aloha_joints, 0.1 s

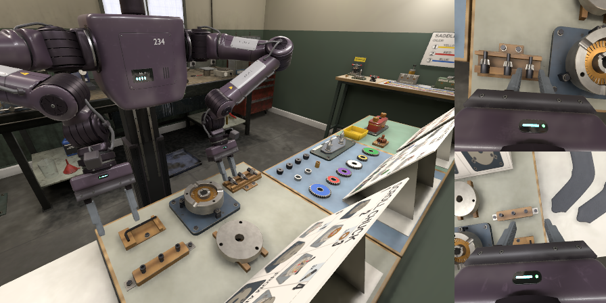R joints 104 67 -118 130 -61 -31 -30, 450 -250 1002, 47 -3 -88, -7 -100 0, 60. L joints 88 37 -126 129 -59 -51 -4, 364 142 903, 45 1 -89, 2 -100 -1, 34. Torso joints 814. Base. Camera 859 -283 1375, -67 55 -49, 63 77 1
[1.543, 0.646, -2.207, 2.258, -1.024, -0.889, -0.063, 0.31, 1.815, 1.172, -2.067, 2.269, -1.065, -0.538, -0.521, 0.55, 0.814, 0.000, 0.000, 0.000]

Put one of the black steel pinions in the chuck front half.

[1.538, 0.648, -2.214, 2.249, -1.001, -0.893, -0.085, 0.31, 1.816, 1.173, -2.067, 2.270, -1.065, -0.538, -0.521, 0.55, 0.814, 0.000, 0.000, 0.000]
